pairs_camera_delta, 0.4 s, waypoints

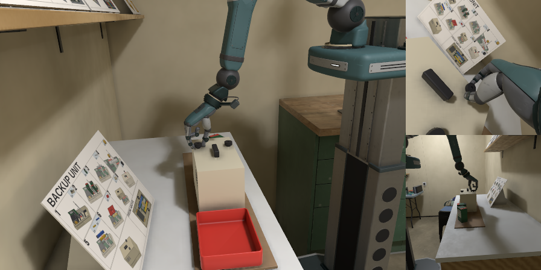R -16 30 1086, 4 93 37, -96 14 -24, 10, tips 14 30 124, 16 65 125, 7 44 69. Camera 587, -5 -94 -35

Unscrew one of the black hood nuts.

position x=+0 y=+0 z=+0 grip=-10 thumb thumb_x=-3 thumb_y=+16 thumb_z=-4 index index_x=+2 index_y=-15 index_z=-4 middle middle_x=+0 middle_y=+0 middle_z=-1
